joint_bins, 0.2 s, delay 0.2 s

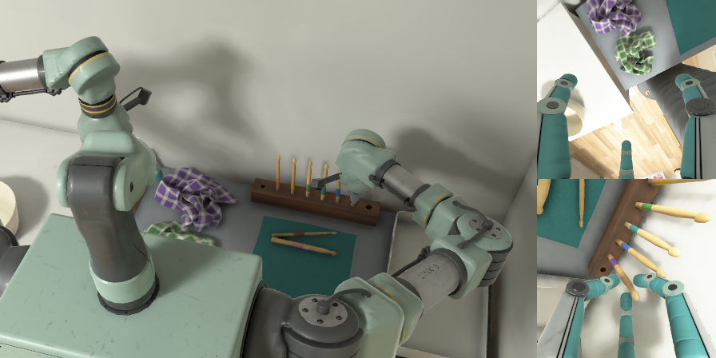R joints 65 39 -80 92 68 -80 81, 631 -219 134, 50 0 -87, 87 1 50, 24, tips 0 -20 147, 17 10 146, -18 10 146. L joints 90 50 -78 125 -126 124 -57, 397 218 317, 0 0 -100, 0 -100 0, 142, tips 0 82 147, 71 -41 147, -71 -41 147. Torso joints 471. Camera -302 -239 1205, 63 15 -76, 24 -97 0

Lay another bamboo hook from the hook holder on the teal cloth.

128 128 128 127 128 129 127 20 128 130 128 126 127 128 130 127 128 128 128 128 128 128 128 128 255 128 128 128 128 128 128 128 128 128 128
